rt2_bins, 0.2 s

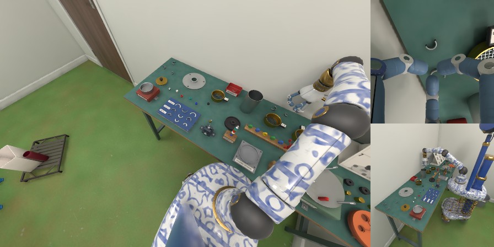R 674 -64 74, 0 1 -100, -70 72 1, 14, tips 0 -15 132, 13 8 133, -13 8 133. Base. Camera -6 189 626, 40 28 -87, 58 -82 0

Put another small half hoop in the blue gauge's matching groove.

0 128 128 126 128 128 128 229 128 128 128 128 128 128 128 128 128 128 128 128
